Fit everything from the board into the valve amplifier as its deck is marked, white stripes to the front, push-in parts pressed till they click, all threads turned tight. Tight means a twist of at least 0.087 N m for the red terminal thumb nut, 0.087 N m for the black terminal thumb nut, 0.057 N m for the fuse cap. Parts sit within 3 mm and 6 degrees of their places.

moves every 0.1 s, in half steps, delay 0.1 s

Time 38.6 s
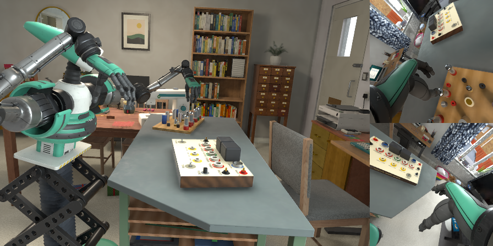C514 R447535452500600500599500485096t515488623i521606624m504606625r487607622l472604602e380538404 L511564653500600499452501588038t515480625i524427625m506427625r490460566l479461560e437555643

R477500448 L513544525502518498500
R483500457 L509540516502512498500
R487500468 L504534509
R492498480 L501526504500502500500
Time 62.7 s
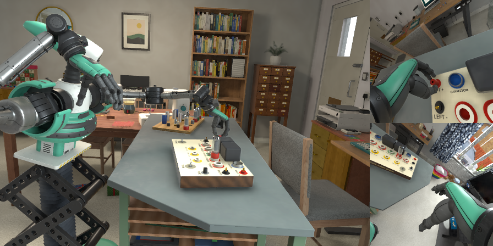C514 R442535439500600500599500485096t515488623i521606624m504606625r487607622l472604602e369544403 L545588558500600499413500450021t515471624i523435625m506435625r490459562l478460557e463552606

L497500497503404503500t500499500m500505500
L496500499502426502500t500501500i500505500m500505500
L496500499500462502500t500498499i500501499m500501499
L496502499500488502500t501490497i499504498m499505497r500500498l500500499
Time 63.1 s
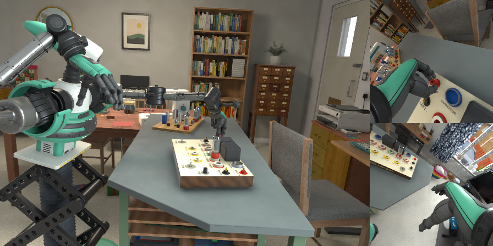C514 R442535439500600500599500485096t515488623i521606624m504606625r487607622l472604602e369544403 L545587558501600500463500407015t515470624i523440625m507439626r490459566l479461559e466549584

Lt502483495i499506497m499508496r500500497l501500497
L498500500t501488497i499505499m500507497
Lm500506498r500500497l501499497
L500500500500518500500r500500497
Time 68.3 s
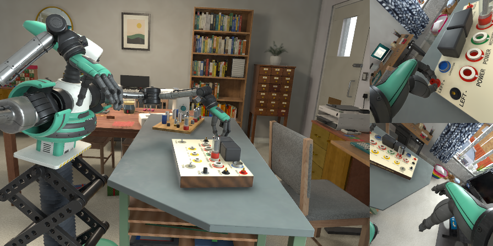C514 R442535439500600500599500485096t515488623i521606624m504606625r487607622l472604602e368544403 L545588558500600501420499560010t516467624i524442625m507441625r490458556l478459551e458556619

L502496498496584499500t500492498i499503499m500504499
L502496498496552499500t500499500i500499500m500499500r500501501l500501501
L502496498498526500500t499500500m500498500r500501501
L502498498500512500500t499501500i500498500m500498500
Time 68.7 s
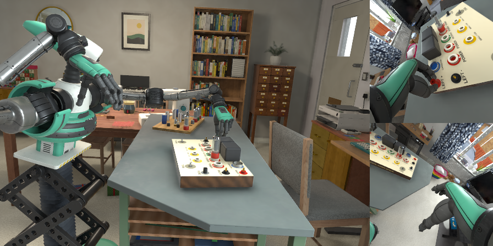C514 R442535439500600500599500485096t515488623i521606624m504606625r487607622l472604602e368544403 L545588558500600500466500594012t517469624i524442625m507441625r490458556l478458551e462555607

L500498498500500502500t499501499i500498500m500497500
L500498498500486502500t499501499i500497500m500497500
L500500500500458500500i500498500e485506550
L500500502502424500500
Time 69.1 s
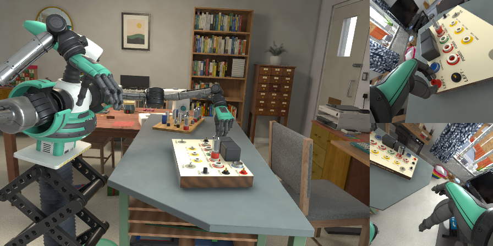C514 R442535439500600500599500485096t515488623i521606624m504606625r487607622l472604602e368544403 L545588558500600500467500595018t517471624i524439625m507438625r490458557l478459552e463555606

L497500503500404502500
L496500501500398502500
L497502497500396500500i500498500m500498500r500501502l501500501e492502517
L498500498500394500500t499500501r500500503l501501504
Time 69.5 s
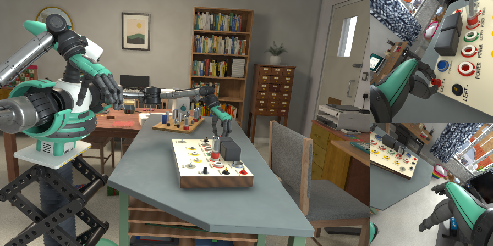C514 R441535439500600500599500485096t515488623i521606624m504606625r487607622l472604602e368544403 L545588559500600500418499557019t516471623i524438625m507437625r490458557l478459552e458555619

L500500498500390500500i500498500r500501503l501501503
L500498500500388502500r500501506l501502503
L498498498502388502500l501502503e530484423
L498498498502388502500r500500504
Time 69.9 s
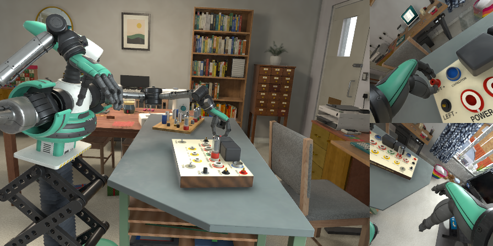C514 R442535439500600500599500485096t515488623i521606624m504606625r487607622l472604602e369544403 L545588558500600499402500481021t515471624i524436625m507435625r490460561l479461555e460555613

L498498498502392502500t500495500i500503500m500504500r500500503l500499503e526478393
L498502500503400503500m500505500
L498498500503408503500t500497500i500504500m500505500l500499502
L496500499502438502500t500500499i500504500m500505500
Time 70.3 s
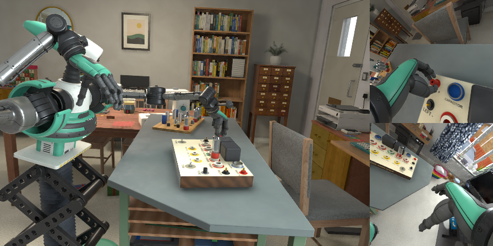C514 R442535439500600500599500485096t515488623i521606624m504606625r487607622l472604602e368544403 L545588558501600499443500417017t515470625i524438625m507438625r490460566l479461559e466551593

L497500497m500501500
Lt501493499i499500500m499503499
Lt501486497i499502499m499506497r500500497l500500498
Lt501484496i499504498m499507497
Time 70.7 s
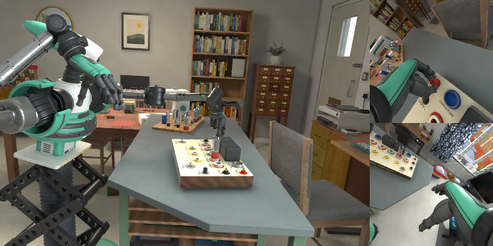C514 R442535439500600500599500485096t515488623i521606624m504606625r487607622l472604602e368544403 L545588558500600500468500405014t515469624i524441625m507440626r490460566l479461560e466549581

L498500500t501487496i499505498r500500497l501500497
L500500502500514500500t501487496i499506498m500509496r500500497
L500500502500550500500t500487496l501499497
L500500502498582500500r500500497e494510607
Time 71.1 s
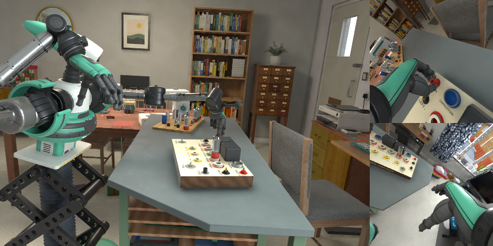C514 R442535439500600500599500485096t515488623i521606624m504606625r487607622l472604602e368544403 L545588558500600500464500407011t516466624i523441625m506440626r491460563l479461557e466550583

L500500502498598500500t500486495r499500497l500500498
L502500502498606500500t500484494i499506498m499510496l500500498
L502500502498610500500t501482494i499507498r500499497l500500498
L502498502498610500500t501480493r500499498l500499498e469510583
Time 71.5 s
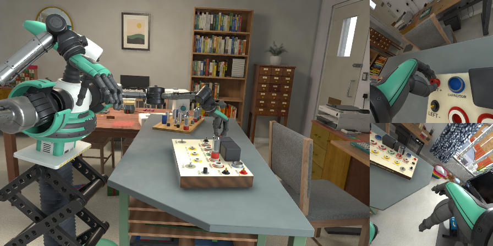C514 R441535439500600500599500485096t515488623i521606624m504606625r487607622l472604602e368544403 L545588558500600500413500450010t515467624i523442624m507440625r490460559l479460554e463552605

L502498500498610498500
L502498500498610498500m500510495r500499499l500499499
L504498501496608499500
L504498501496606499500
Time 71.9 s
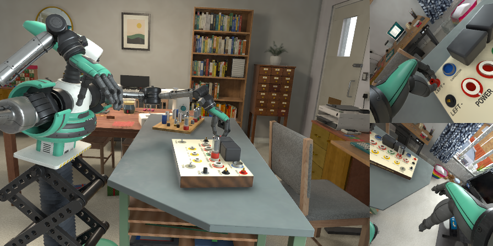C514 R441535439500600500599500485096t515488623i521606624m504606625r487607622l472604602e368544403 L545588558500600501404499529010t515466624i524442625m506440625r490459557l479459552e458555619

L504496499497604497500t500480493r499499499l500499499
L504496499497602497500t500483494m499509496
L505496497496578499500t500493498i499502499m499504499r500499500
L505498497498546500500t499500500i500499500m500499500r501501501l500501501
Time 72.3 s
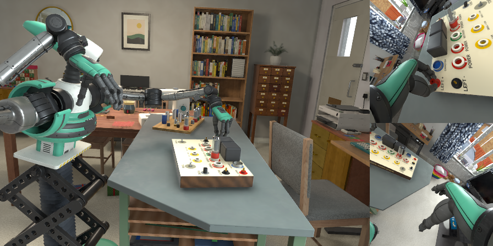C514 R441535439500600500599500485096t515488623i521606624m504606625r487607622l472604602e368544403 L545588558500600501451500587010t516467624i524442625m507441625r490458556l478458551e461557612

L503498497500522500500t499500500
L502498498500508500500t499500500i500498500m501497500
L502498498500496500500t499501499i500497500m500497500
L500498498500484500500t499502499i500496500m500496500e493500521
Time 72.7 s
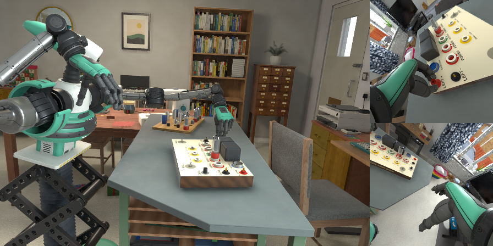C514 R442535439500600500599500485096t515488623i521606624m504606625r487607622l472604602e368544403 L545588558500600500471500596015t516470625i524440625m507439625r491459557l478459552e463555605

L500500500500452502500
L500500502500416502500i500499500
L497502503500400500500
L498498502500398500500
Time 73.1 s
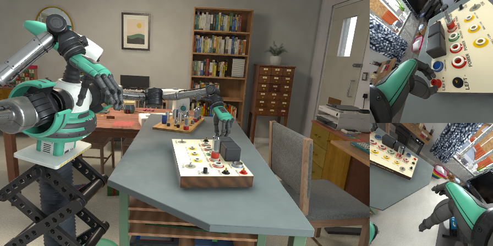C514 R442535439500600500599500485096t515488623i521606624m504606625r487607622l472604602e368544403 L546588558500600500440499580021t515472624i524437625m507436625r491459557l478459552e460556614

L498498498500398502500i500499500r500501502l500500502e495482513
L498500498500394502500r499500504l500500503
L498500498500390500500r499501503l500500503
L498500498502388500500i500499500r499499505l501502505
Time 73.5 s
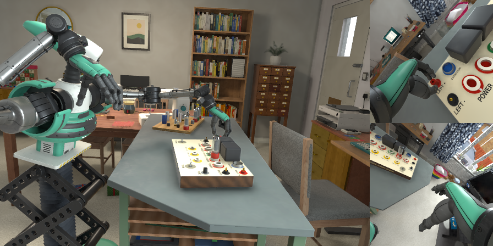C514 R442535439500600500599500485096t515488623i521606624m504606625r487607622l472604602e368544403 L545588558500600500402500518021t515472624i524436625m507435625r491460559l478459554e458554618

L500498500502388502500r500500504e531484419
L498500500502388502500r500500504
L498498498502392502500t500496500i500503500m499505500r500500503l500500502
L497500497502400502500
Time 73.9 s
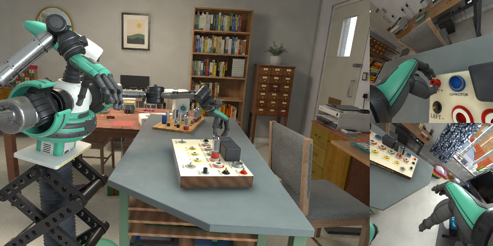C514 R442535439500600500599500485096t515488623i521606624m504606625r487607622l472604602e369544403 L545588558501600499420500440021t515472624i524435625m507435625r490460564l479461558e464551603

L497500497502412502500t500496500i500503500m500505500
L496500499502448502500t500501500i500503500m500504500
L496500499502482502500i500503500m500501499
Li500504500m500501499
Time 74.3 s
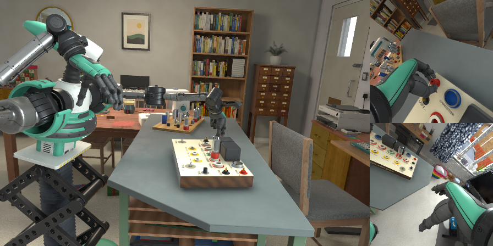C514 R442535439500600500599500485096t515488623i521606624m504606625r487607622l472604602e369544403 L545588558501600500467500406015t515469624i524439625m506439626r490460566l478461560e466549582

Lt500496499i499500500m500504498
Lt501489498i499502499m500507498r500500498l501500498
Lt501487496i499503498m499508497r500500497
L498500498t501488496i499505498l501500497
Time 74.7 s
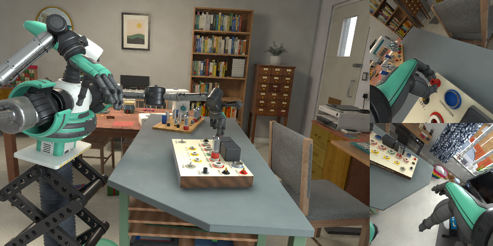C514 R442535439500600500599500485096t515488623i521606624m504606625r487607622l472604602e368544403 L545588558500600500468500405012t515468624i523441625m507441625r490460566l478461559e466549581

L498500498t501488496i499506498m499508496r500500497
Lm500508497r500500497l501500497
Lr500500497
Lm500508497r500500497l500500498
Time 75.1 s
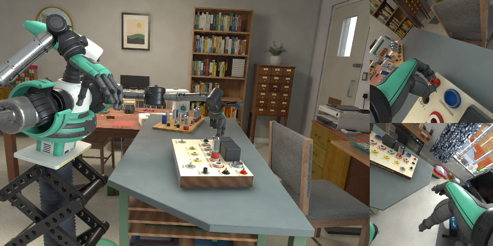C514 R442535439500600500599500485096t515488623i521606624m504606625r487607622l472604602e368544403 L545588558500600500468500405010t516466623i523441625m506441625r490460562l479461556e466549581

Lt500487496i499507498m500509496r500499497l500500498
L500500498500524500500t500484495i499508497m500511495l500500498e500500537
L500500500498562500500i498509497r500499498l500499498
L500500500498590500500r500499498
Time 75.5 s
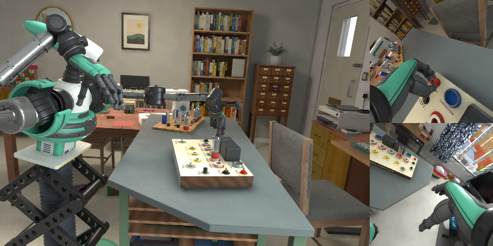C514 R442535439500600500599500485096t515488623i521606624m504606625r487607622l472604602e369544403 L545588558500600500462500407010t515466623i524441625m506441625r490459558l479461553e466549584

L500500500498602498500t502484495i498507498l500499499e482510615
L500498500498608498500r500499499l500499499
L500498500498610500500
L500498498498610500500
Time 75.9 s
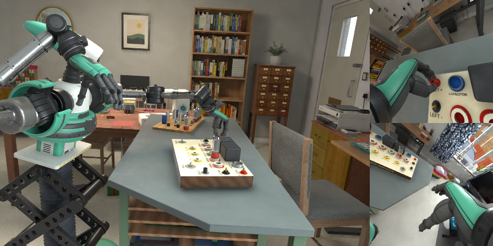C514 R442535439500600500599500485096t515488623i521606624m504606625r487607622l472604602e369544403 L545588558500600500410500456010t514467624i523442625m507441625r490458557l478459552e463552607

L500498498498608500500t503483494r499499499l500499499e475508554
L500498498498608500500
L500498498498604498500
L502498498498602498500
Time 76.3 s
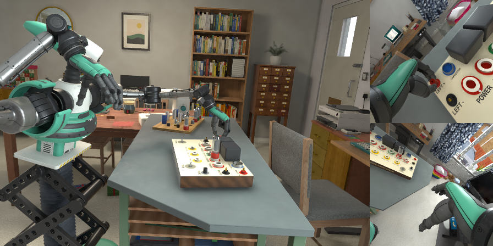C514 R442535439500600500599500485096t515488623i521606624m504606625r487607622l472604602e369544403 L545588558499600500406499534010t514467624i523442625m507441625r490457556l478458551e458554619

L502496498498602498500
L501496496498598498500t502486495i499505498m499508496
L501498496498572498500t500495499i500502500m500502499
L501498496500540500500t499500500i500499500m500499500
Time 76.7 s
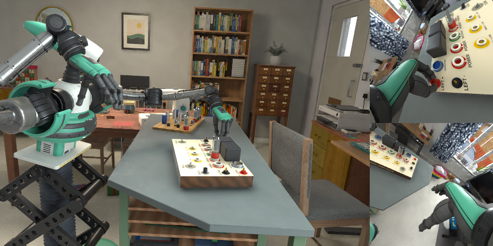C514 R442535439500600500599500485096t515488623i521606624m504606625r487607622l472604602e369544403 L545588558500600500453500588010t516468624i523442625m507443625r490457556l478458551e461556612

L500496498500518500500t498500500i500498500m500497501
L500498498500508500500t498500499i500497499m500497500
L500500500502496500500t499500499i500497500m500496500
L500500500502478500500t499501499i500497500m500496500
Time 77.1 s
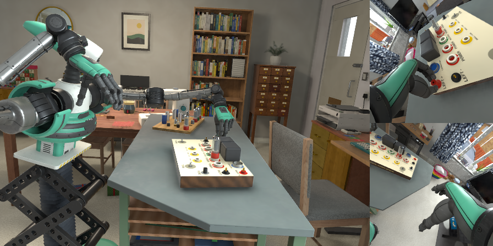C514 R442535439500600500599500485096t515488623i521606624m504606625r487607622l472604602e369544403 L545588558501600499471501596016t515472625i523441624m507441625r490457556l478458551e463555605

L500500502502444502500e478504559
L497500503502412502500m500499500
L495500503502400500500t500499500
L496500499500400500500t500498500i500499500m500498500r500502502l501501502e485500531
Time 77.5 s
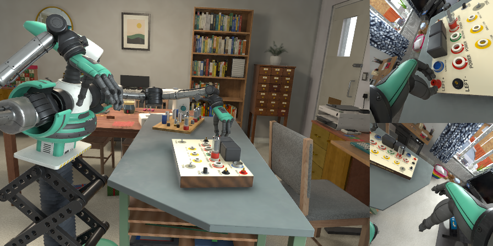C514 R442535439500600500599500485096t515488623i521606624m504606625r487607622l472604602e369544403 L546588558500600500438499578020t514473624i523438624m507437625r490457556l478458551e460555615

L498500498500396500500i500498501r500501504l500501503
L500500498500392502500r501503505l501502506
L500498500500388502500r500501506l500501503
L498500500502388500500t501500501i501499500r500500504
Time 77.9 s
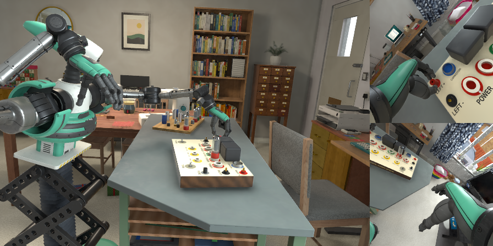C514 R442535439500600500599500485096t515488623i521606624m504606625r487607622l472604602e369544403 L545588558500600500401500514021t514471624i523436625m507435625r490459559l478459554e458554618

L498500500502388500500r500499503l500500502
L498500500502388502500i500501500m500501500r500500503l501501504e529482398
L498500500502394502500t500494500i500505500m500505500
L498498498502400502500
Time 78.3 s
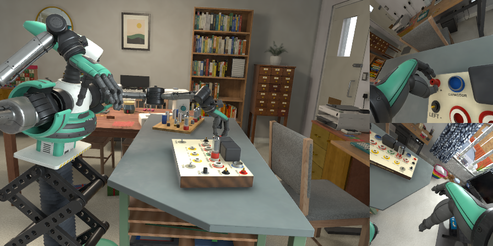C514 R442535439500600500599500485096t515488623i521606624m504606625r487607622l472604602e369544403 L545588558501600499422500437021t515471625i524435625m507435625r490459564l478460558e464552602

L496502499502418502500t500494500i500505500m500505500
L496502499502456502500t501497499i500501500m500502499
L496502499502486502500t501490496i499503498m499506497r500500498l500500499
Lt502483494i498507497m499509495r500500497l500500497
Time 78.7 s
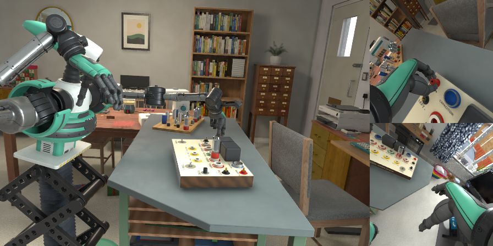C514 R442535439500600500599500485096t515488623i521606624m504606625r487607622l472604602e368544403 L545588558501600500467500405013t515467625i524440626m507438626r490460566l479461559e466549582

Lt501483494i498508497m499510496l501500497
L498500500500516502500t501482494i499508497r500500497
L500500500500552500500r500500497l501499498e500506572
L500500502500582500500t500486495i499507498m500508496l501500498
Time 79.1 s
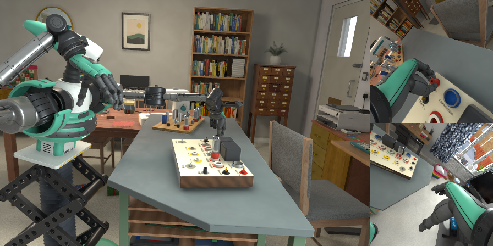C514 R442535439500600500599500485096t515488623i521606624m504606625r487607622l472604602e368544403 L545588558500600500464500407010t516465624i523440625m506439625r490460563l479461556e466550583

L499500504498598500500t500488496i499505499m500508497r500500497l500500498
L502500502498606500500t500486495i499506498m500508496l500500498
L502498502498610500500t501483494i499507497m500509496r500499497l500500498e471508600
L502498500498612500500t501482493l500499498
